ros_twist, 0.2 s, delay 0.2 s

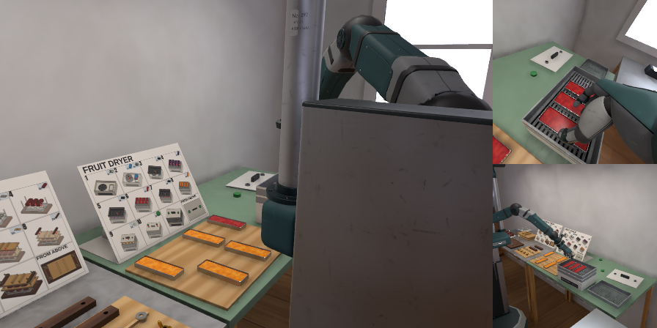R 494 575 203, -26 31 -92, 94 31 -16, 35, tips 15 13 124, 15 81 125, 6 44 74. Base. Camera -503 -121 548, 72 64 -26, 67 -74 2

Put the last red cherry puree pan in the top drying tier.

twist: {linear: {x: -0.003, y: 0.004, z: -0.002}, angular: {x: 0.00, y: 0.00, z: 0.00}}
gripper: {position: 0.035}
thumb: {thumb_x: 0.000, thumb_y: 0.000, thumb_z: 0.000}
index: {index_x: 0.000, index_y: 0.000, index_z: 0.000}
middle: {middle_x: 0.000, middle_y: 0.000, middle_z: 0.000}
cmd_vel: {linear: {x: -0.124, y: -0.004}, angular: {z: 0.35}}
